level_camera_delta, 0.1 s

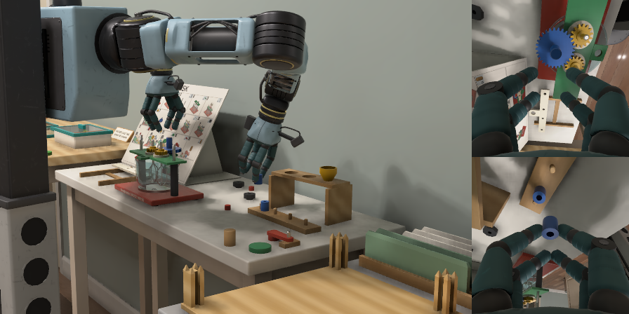R 37 324 1578, -31 94 14, -42 0 -91, 14, tips 19 -15 131, 19 15 131, -19 8 128, -19 -7 128. L -194 249 1842, 2 100 0, -78 2 -63, 33, tips 18 26 131, 19 -23 131, -19 -22 131, -19 22 131. Base. Camera 430, 0 18 98, 100 0 0

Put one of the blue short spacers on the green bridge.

R443476553500494500486t500505498i500491497m500501500r500500500 L475504541499448501506t500501500i500496500m500495500r500506500 B500500500
